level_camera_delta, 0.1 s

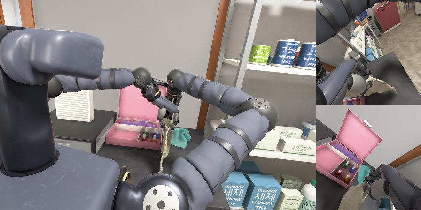R 76 308 781, 1 100 5, 7 -5 100, 1, tips 17 38 124, 24 53 126, 7 54 125, -11 43 56, -22 41 51. L 64 309 615, 3 100 1, -98 4 -19, 1, tips 15 -40 123, 23 -56 125, 7 -56 125, -10 -43 56, -22 -42 51. Base. Camera 545, 3 33 94, 100 -9 0

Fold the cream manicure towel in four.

R492486484499500500499t501524490i496486494m499489495r500500500l500500500 L492486481499500500499t503482493i498511496m499509496r500501500l500501501 B500500500
